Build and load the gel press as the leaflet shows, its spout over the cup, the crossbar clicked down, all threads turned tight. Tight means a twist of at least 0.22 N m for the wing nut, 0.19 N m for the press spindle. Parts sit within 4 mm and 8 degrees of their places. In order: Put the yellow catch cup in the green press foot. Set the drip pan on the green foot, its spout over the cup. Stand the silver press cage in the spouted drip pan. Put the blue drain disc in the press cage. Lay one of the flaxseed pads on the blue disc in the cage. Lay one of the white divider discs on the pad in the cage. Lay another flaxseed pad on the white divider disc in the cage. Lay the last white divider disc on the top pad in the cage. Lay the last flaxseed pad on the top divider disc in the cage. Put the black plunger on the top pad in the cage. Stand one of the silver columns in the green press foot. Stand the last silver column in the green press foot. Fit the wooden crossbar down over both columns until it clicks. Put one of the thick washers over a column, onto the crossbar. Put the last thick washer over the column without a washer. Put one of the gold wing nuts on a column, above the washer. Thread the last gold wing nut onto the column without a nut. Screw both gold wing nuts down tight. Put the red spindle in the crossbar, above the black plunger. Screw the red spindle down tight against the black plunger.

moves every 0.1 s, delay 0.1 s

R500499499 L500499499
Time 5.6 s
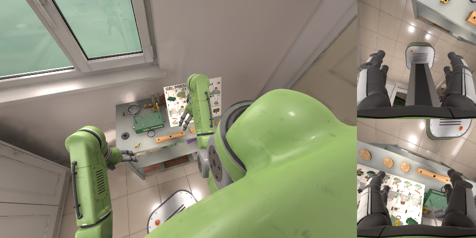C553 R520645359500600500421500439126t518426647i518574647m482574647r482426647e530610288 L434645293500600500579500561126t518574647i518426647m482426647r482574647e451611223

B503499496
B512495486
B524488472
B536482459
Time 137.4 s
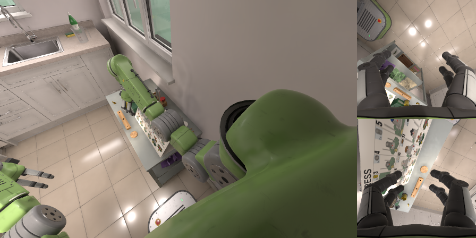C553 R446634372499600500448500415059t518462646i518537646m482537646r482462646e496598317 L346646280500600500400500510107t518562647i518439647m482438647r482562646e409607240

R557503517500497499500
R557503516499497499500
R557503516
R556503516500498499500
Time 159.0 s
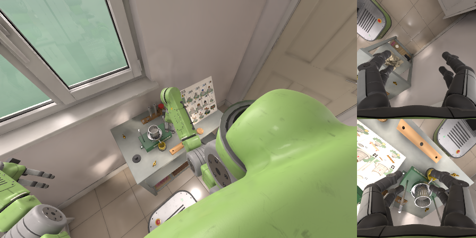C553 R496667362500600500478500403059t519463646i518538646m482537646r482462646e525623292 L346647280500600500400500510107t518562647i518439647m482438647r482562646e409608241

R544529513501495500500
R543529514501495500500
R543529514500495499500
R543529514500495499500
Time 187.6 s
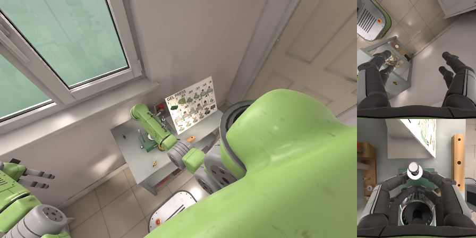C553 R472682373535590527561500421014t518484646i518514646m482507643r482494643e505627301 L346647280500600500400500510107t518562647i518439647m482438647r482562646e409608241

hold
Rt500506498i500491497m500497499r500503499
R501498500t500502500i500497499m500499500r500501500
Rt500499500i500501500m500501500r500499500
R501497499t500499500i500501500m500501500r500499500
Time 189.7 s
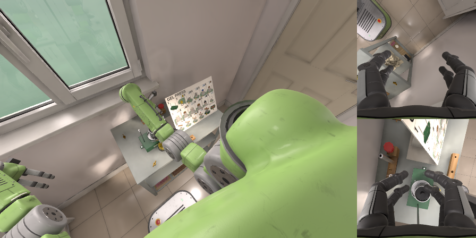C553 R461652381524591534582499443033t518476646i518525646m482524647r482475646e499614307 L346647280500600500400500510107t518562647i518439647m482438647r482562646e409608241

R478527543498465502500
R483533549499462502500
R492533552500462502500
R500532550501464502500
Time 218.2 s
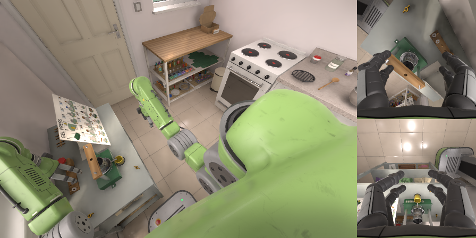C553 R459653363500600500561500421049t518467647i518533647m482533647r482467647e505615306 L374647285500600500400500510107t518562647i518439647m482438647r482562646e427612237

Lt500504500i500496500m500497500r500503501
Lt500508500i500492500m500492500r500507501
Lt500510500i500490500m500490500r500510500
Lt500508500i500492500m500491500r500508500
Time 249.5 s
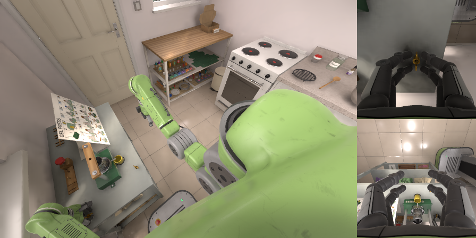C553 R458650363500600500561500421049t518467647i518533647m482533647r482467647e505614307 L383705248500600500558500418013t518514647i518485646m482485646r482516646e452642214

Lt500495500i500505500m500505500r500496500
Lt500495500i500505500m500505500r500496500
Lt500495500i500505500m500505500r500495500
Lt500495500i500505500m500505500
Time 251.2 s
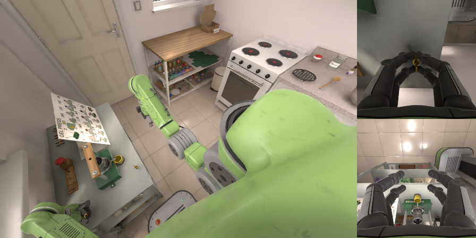C553 R458650363500600500561500421049t518467647i518533647m482533647r482467647e504614307 L382696250500600500561500421000t518505646i518492646m482493646r482507646e451641214

L495445534499481500500
L497444540500477500500
L502445543501475499500
L507445542501475499500
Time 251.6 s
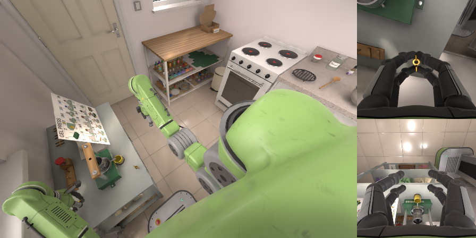C553 R458650363500600500561500421049t518467647i518533647m482533647r482467647e505614307 L382671267500600500585500447000t518505646i518492646m482493646r482507646e441635222

L514446542500475500500
L520451540500474500500
L529461537500473500500
L533472535501472500500
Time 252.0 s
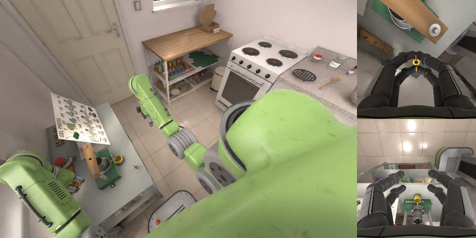C553 R458650363500600500561500421049t518467647i518533647m482533647r482467647e505614307 L389654282500600499597500476000t518505646i518492646m482493646r482507646e438619230

L530487527501476500500
L523496518501482500500
L513500509501491499500
L505499502501497499500
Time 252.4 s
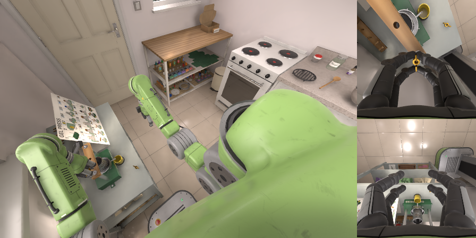C553 R458650363500600500561500421049t518467647i518533647m482533647r482467647e504614307 L398651290500600499600500502000t518505646i518492646m482493646r482507646e440616232

L501499499
hold
hold
L500502500
L500505500
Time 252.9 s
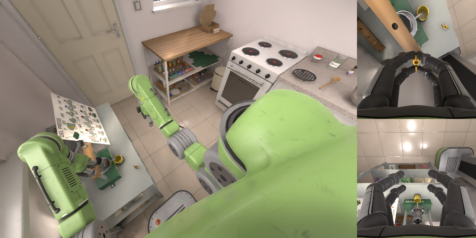C553 R458650363500600500561500421049t518467647i518533647m482533647r482467647e505614307 L399651291500600500600500502000t518505646i518492646m482493646r482507646e440617232

L500506499
L500505499
L500504499
L501504499
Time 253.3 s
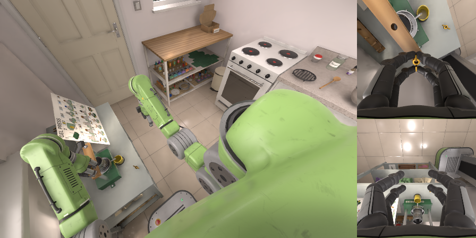C553 R458650363500600500561500421049t518467647i518533647m482533647r482467647e505614307 L398654291500600500600500502000t518505646i518492646m482493646r482507646e440619232

hold
hold
hold
hold
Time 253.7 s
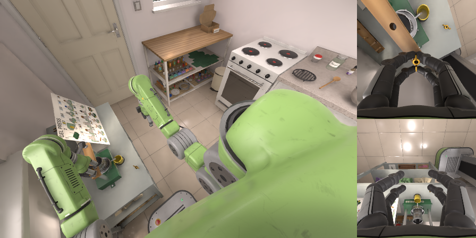C553 R458650363500600500561500421049t518467647i518533647m482533647r482467647e504614307 L398655291500600500600500502000t518505646i518492646m482493646r482507646e440619232

L501501499
L501502499
L501503499
L500502499
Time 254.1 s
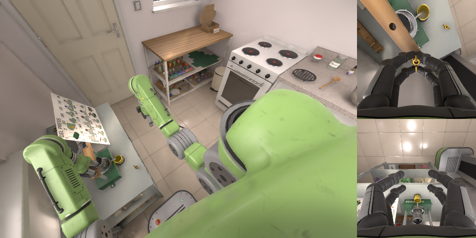C553 R458650363500600500561500421049t518467647i518533647m482533647r482467647e504614307 L398655291500600500600500502000t518505646i518492646m482493646r482507646e440620232

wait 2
Lt500489494i500517492m500516492r500485492
L500499500t501500500i500501500m500501500r500499500
Lt500501500i500499500m500499500r500501500
L501499500t500501500i500498500m500498500r500501500
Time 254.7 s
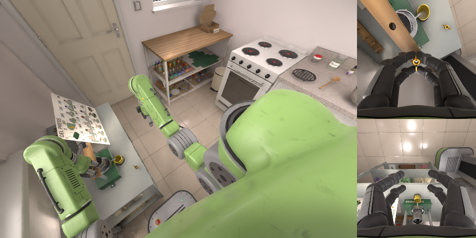C553 R458650363500600500561500421049t518467647i518533647m482533647r482467647e504614307 L398655291500600500600500502002t519508647i518490647m482492647r482510647e440620232

L501499500t500501499m500498499r500501499
Lt500502499i500498499m500498499r500502499
Lt500510500i500492500m500492500r500508500
Lt500514500i500487500m500487501r500514501
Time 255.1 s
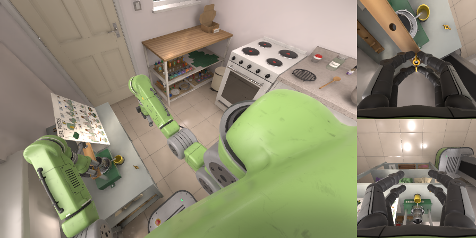C553 R458650363500600500561500421049t518467647i518533647m482533647r482467647e505614307 L398655291500600500600500502012t518514647i518485646m482487646r482514646e440620232

Lt500514500i500487500m500486501r500514501
Lt500509500r500509500
R501496499e500494500 L501493499i500496500r500504500e499501501
R501492499 L500483499
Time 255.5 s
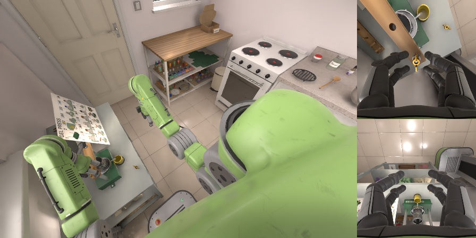C553 R459650363500600500561500421049t518467647i518533647m482533647r482467647e505614307 L398655291500600500600500502034t518525647i518475646m482476647r482525646e440620232

R501491499 L499475498500503500500m500499500
L497473497500509500500
L495479496500514500500
L493490496500516500500
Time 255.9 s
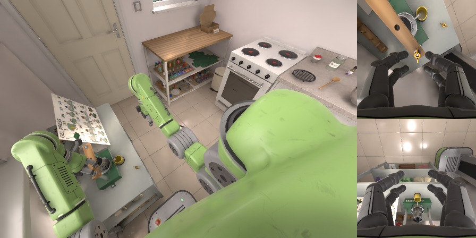C553 R459649363500600500561500421049t518467647i518533647m482533647r482467647e505612307 L397646290500600500599500488035t518526647i518475646m482475647r482525647e440611232

L493502497500516500500
L493509497500515500500
L496510497500511500500
hold
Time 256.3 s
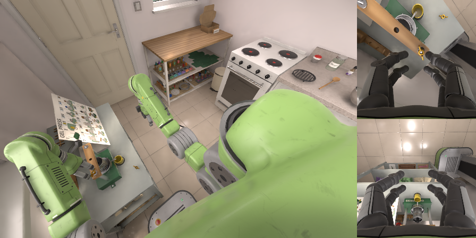C553 R459649363500600500561500421049t518467647i518533647m482533647r482467647e505612307 L394649289500600500596500470035t518526647i518475646m482475647r482525647e439612232

hold
hold
hold
B500497505
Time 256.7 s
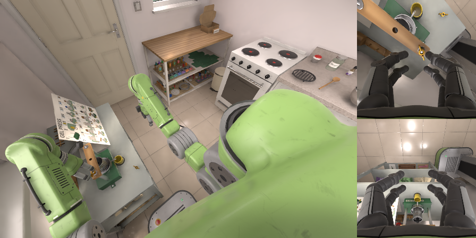C553 R459649363500600500561500421049t518467647i518533647m482533647r482467647e505612307 L394649289500600500596500471035t518526647i518475646m482475647r482525647e439613232

B500492514
B499486526
B499480536
B499475546
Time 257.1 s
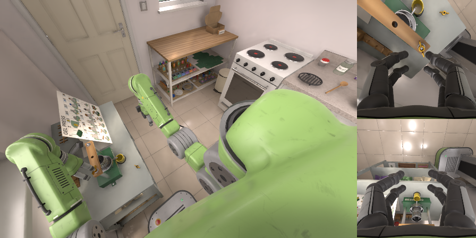C553 R459649363500600500561500421049t518467647i518533647m482533647r482467647e506612307 L395649289501600500596499471035t518526647i518475646m482475647r482525647e440612232

R503499500 B499470554
B499466562
B500462569
B500459575
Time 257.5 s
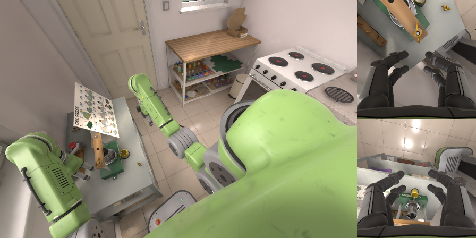C553 R458649363500600500561500421049t518467647i518533647m482533647r482467647e505612306 L394649289500600500596500471035t518526647i518475646m482475647r482525647e437613233

B500457579
B500455582
B501453585
B501453585
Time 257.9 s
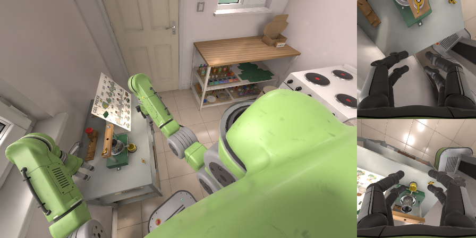C553 R458649363500600500561500421049t518467647i518533647m482533647r482467647e505612307 L394649289500600500596500471035t518526647i518475646m482475647r482525647e439613232

B500453585
B500455583
B500457580
B500459575
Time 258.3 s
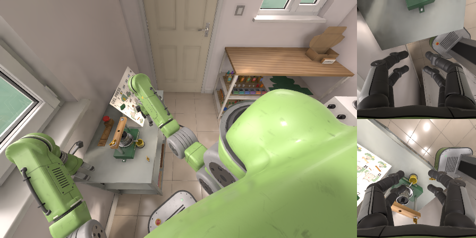C553 R458649363500600500561500421049t518467647i518533647m482533647r482467647e504612306 L394649289500600500596500471035t518526647i518475646m482475647r482525647e437613233

L499500499 B500462569
B500466562
B500470554
B499475545
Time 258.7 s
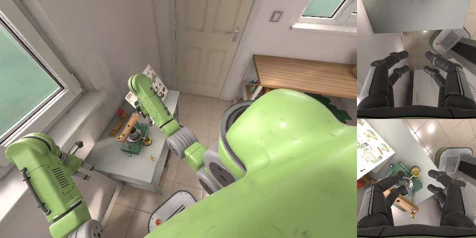C553 R458649363500600500561500421049t518467647i518533647m482533647r482467647e504612307 L394649289500600500596500471035t518526647i518475646m482475647r482525647e438613232

B499480536
B499486526
B499491516
hold
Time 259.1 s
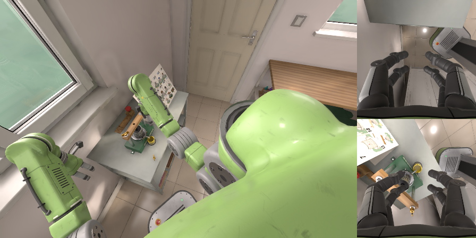C553 R458649363500600500561500421049t518467647i518533647m482533647r482467647e504612306 L394649289500600500596500471035t518526647i518475646m482475647r482525647e438613232

hold
hold
hold
hold
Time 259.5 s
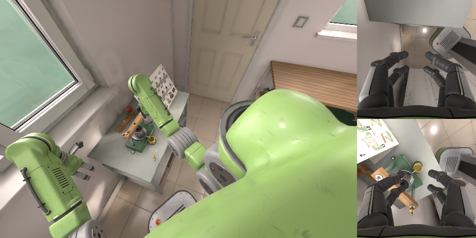C553 R459649363500600500561500421049t518467647i518533647m482533647r482467647e505612307 L394649289500600500596500471035t518526647i518475646m482475647r482525647e439613232

hold
B500499501
B501493507
B502484518
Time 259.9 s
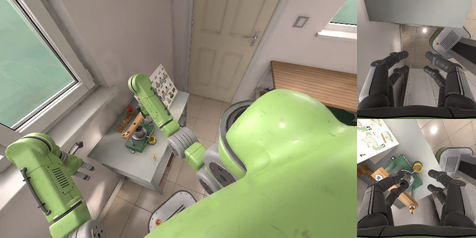C553 R459649363500600500561500421049t518467647i518533647m482533647r482467647e505612307 L394649289500600500596500471035t518526647i518475646m482475647r482525647e439613232

B504472531
B505462542
B507453551
B508447559
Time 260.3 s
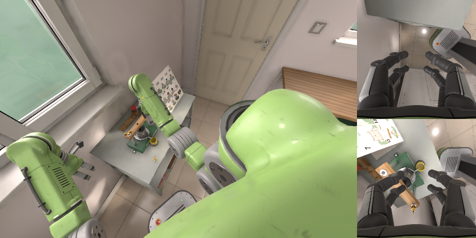C553 R459649364500600500561500421049t518467647i518533647m482533647r482467647e506612308 L395649290501600500596500471035t518526647i518475646m482475647r482525647e440613233

B510441566
B511437570
B511435572
B511436572
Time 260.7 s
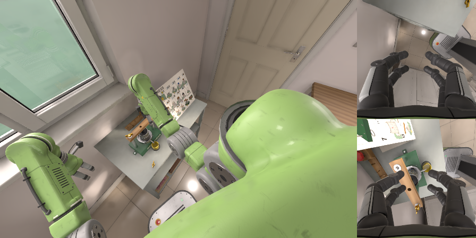C553 R458649363500600500561500421049t518467647i518533647m482533647r482467647e504612307 L394649289500600500596500471035t518526647i518475646m482475647r482525647e439613233

B511438569
B510441565
B508446559
B507454551
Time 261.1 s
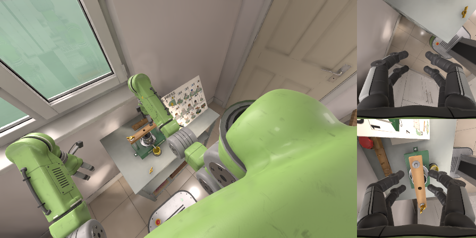C553 R458649363500600500561500421049t518467647i518533647m482533647r482467647e504612306 L394649289500600500596500471035t518526647i518475646m482475647r482525647e438613231

B506463542
B504473532
B502483520
hold
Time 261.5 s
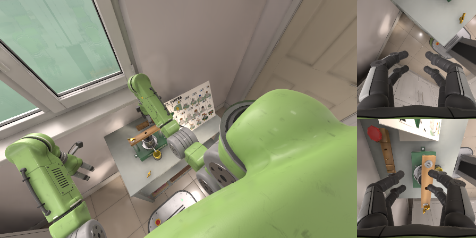C553 R458649362500600500561500421049t518467647i518533647m482533647r482467647e504612305 L394649288500600500596500471035t518526647i518475646m482475647r482525647e438613231

hold
hold
hold
hold
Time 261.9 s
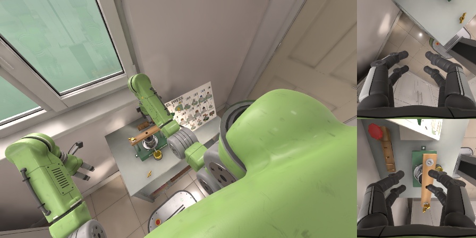C553 R459649363500600500561500421049t518467647i518533647m482533647r482467647e505612307 L394649289500600500596500471035t518526647i518475646m482475647r482525647e439613233

hold
R501502491500498500500t500503500i500496500m500496500r500504500
R500504479500495500500t500509500i500491500m500491500r500509500e506501485 Le499501501
R499507464500491500500t500512500i500488500m500488500r500512500
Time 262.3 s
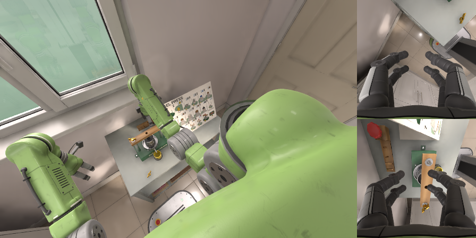C553 R458650359500600500563500423042t518471647i518529647m482530647r482470647e506613303 L394649289500600500596499471035t518526647i518475646m482475647r482525647e439613231

R498509455500489500500t500504499i500493498m500493498r500507498
R498512449500488500500t500515495i500478492m500477492r500523492
R498512448500487500500t500503500i500498500m500497500r500503500
R498514448499487500500t500510497i500487496m500487496r500512496
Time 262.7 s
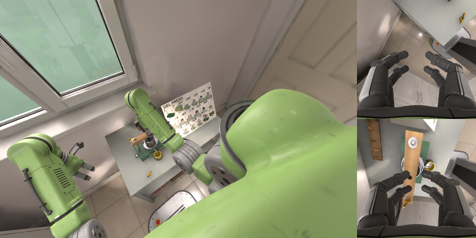C553 R457655340500600501576501434012t518484644i518512643m482512643r482488643e512618291 L394650289500600500596500471035t518526647i518475646m482475647r482525647e439614232

R498515450499487500500t500496503i500508504m500508504r500492504
R498522453499488500500t500496502
R498529457499489500500m500508503
R499537462499491500500r500497501
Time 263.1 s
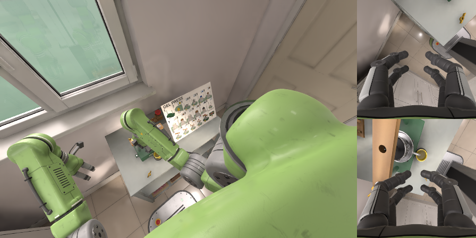C553 R456664321500600500586500448022t518481647i518519647m482519647r482481647e519625282 L394650289500600500596500471035t518526647i518475646m482475647r482525647e439614232

R499540467499492500500i500501500
R499544472500493500500
R499546475500494501500
R500547477500494501500
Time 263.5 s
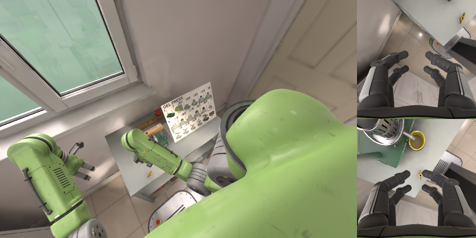C553 R456682309500600500591500458024t518480647i518520647m482520647r482480647e524634277 L394650289500600500596500471035t518526647i518475646m482475647r482525647e439614232

R500545478499495501500
R500538481499496501500
R500528485500497501500
R500514492
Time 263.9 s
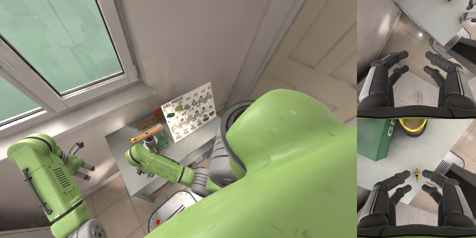C553 R455699301500600500593500464024t518480647i518520647m482520647r482480647e528638275 L394650289500600500596500471035t518526647i518475646m482475647r482525647e439614232

R501505497500499500500
hold
hold
hold
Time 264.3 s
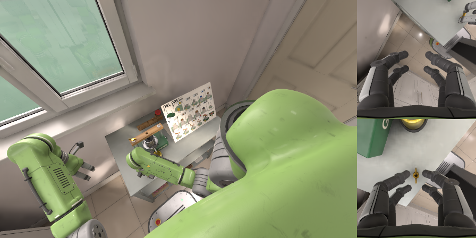C553 R455699300500600500593500464024t518480647i518520647m482520647r482480647e528639275 L394650289500600500596500471035t518526647i518475646m482475647r482525647e439614232

hold
R500499499
hold
R500500500
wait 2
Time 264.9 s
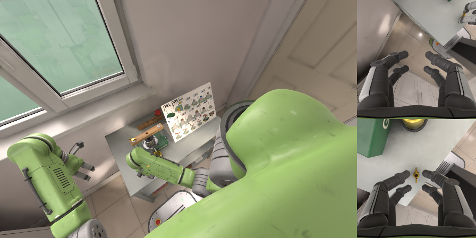C553 R455699301500600500593500464024t518480647i518520647m482520647r482480647e528639275 L394650289500600500596500471035t518526647i518475646m482475647r482525647e439614232

hold
R500503498500499500500e500507500
R500507497e500507500
R500512498500499500500
R500513500
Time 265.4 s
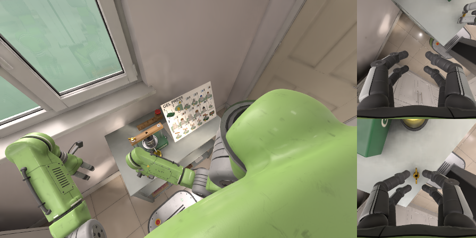C553 R455701300500600500594500465024t518480647i518520647m482520647r482480647e528639275 L394648289500600500596500471035t518526647i518475646m482475647r482525647e439612233

R501513500
R501509500
R501505499
hold
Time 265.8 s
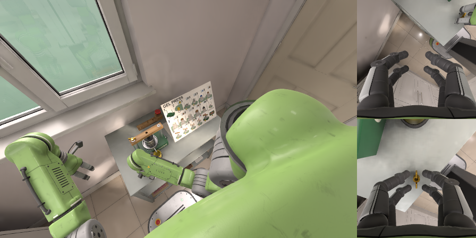C553 R455705300500600500594500465024t518480647i518520647m482520647r482480647e528640275 L394648289500600500596500471035t518526647i518475646m482475647r482525647e439612232

hold
hold
R501500499t500505500i500495500m500495500r500505500
R501501499
Rt500505500i500495500m500495500r500505500
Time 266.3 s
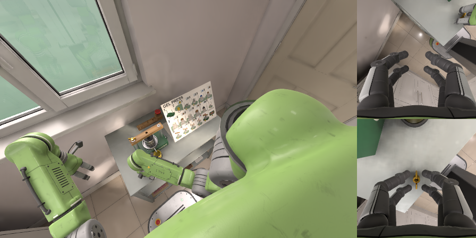C553 R455705300500600500594500465017t518484647i518517647m482517647r482483647e528640275 L394648289500600500596500471035t518526647i518475646m482475647r482525647e439612233

R500501500t500505500i500495500m500495500r500505500
Rt500505500i500495500m500495500r500505500
R501500500t500505500i500495500m500495500r500505500
Rt500505500i500495500m500495500r500506500
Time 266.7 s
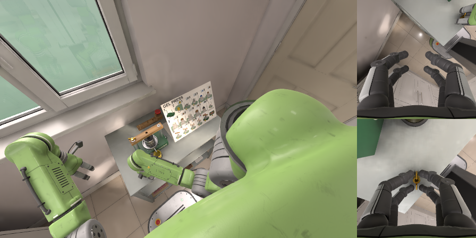C553 R455706300500600500594500465006t518489647i518511647m482511647r482489647e528640275 L394648289500600500596500471035t518526647i518475646m482475647r482525647e439612233

Rt500505500i500495500m500495500r500506500
R501498500t500505500i500495500m500495500r500506500
R501489500t500504498i500493497m500493497r500507497
R501477502500498500500t500512493i500481490m500481490r500518490
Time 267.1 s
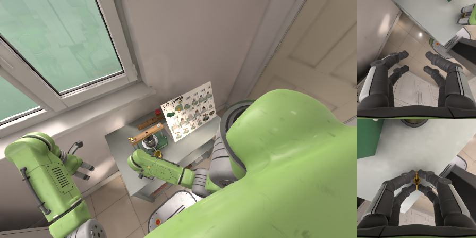C553 R455704300500600500594500465001t518493647i518509648m482509648r482492648e528640275 L394648289500600500596500471035t518526647i518475646m482475647r482525647e439612233

R503463510500494500500t500520488i500471482m500471482r500528482
R506455520500489500500t500522487i500469480m500469480r500530480
R509451531500482500500t500521488i500470481
R511450540500477500500m500470481
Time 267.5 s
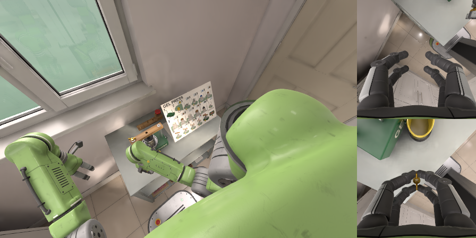C553 R457687308499600500598501480000t518494646i518507646m482507646r482494646e527636276 L394648289500600500596500471035t518526647i518475646m482475647r482525647e439612233

R512450544501475500500
R512450545501475499500
R512451544501475499500
R512453545500475499500
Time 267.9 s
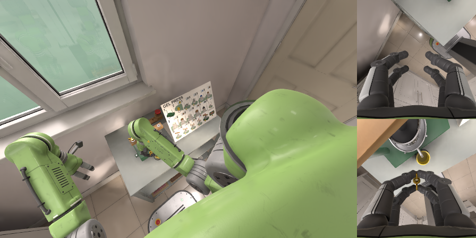C553 R461667326499600500599501515000t518494646i518507646m482507646r482494646e521626281 L394648289500600500596500471035t518526647i518475646m482475647r482525647e439612232

R513461548500473499500
R514469551501471500500
R514477553501470500500
R514483552501471500500
